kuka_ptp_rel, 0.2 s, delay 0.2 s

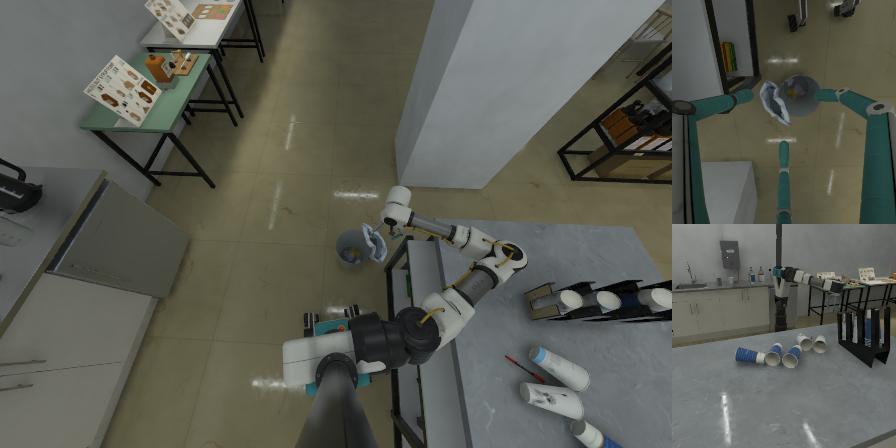R joints 71 69 -78 128 80 -89 11, 459 -305 925, 0 0 -100, 68 73 0, 91, tips 0 -52 199, 45 26 200, -45 26 200. Torso joints 393. Base. Head -9 63. Camera 54 -19 1898, 45 -6 -89, -15 -99 0

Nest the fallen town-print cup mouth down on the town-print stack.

PTP_REL {A1 -1.55, A2 -0.30, A3 1.50, A4 -0.20, A5 -0.27, A6 -0.53, A7 -0.13}
GRIP(90.8)
SET_torso({t1 18.0})
